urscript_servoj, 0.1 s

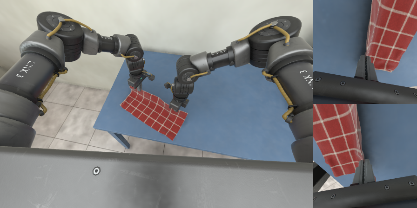R joints 89 9 -120 102 -60 -7 122, 447 -90 78, 0 0 -100, 86 -51 0, 2. L joints 88 9 -121 74 -60 7 37, 574 128 79, 0 0 -100, -87 50 0, 2. Torso joints 779. Base. Head 3 60. Camera 117 3 698, 50 3 -87, 5 -100 0
servoj([1.5509, 0.1559, -2.0973, 1.7861, -1.0540, -0.1253, 2.1328]) # right
rq_move(251) # right
servoj([1.5414, 0.1550, -2.1036, 1.2881, -1.0461, 0.1152, 0.6463]) # left
rq_move(251) # left
set_torso([0.779])
set_base([0.000, 0.000, 0.0000])
set_head([0.0513, 1.0482])

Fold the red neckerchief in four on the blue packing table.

servoj([1.5332, 0.1652, -2.1083, 1.7423, -1.0377, -0.1246, 2.0839]) # right
rq_move(249) # right
servoj([1.5163, 0.1193, -2.1168, 1.2051, -1.0332, 0.1349, 0.6129]) # left
rq_move(248) # left
